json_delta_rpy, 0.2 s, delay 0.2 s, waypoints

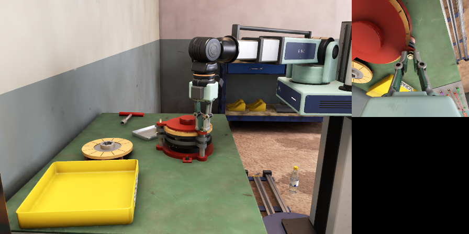R 515 434 113, 0 0 -100, -86 51 0, 13. Base. Camera 545 1320 401, 6 -96 -28, -100 -6 0

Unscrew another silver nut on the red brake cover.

{"arm": {"position": {"x": -0.9, "y": 0.3, "z": 0.8}, "rotation": {"roll": 0.0, "pitch": 0.0, "yaw": 17.3}, "grip": 0.00}, "base": {"forward": 0.0, "left": -0.2, "turn_left": 0.0}}
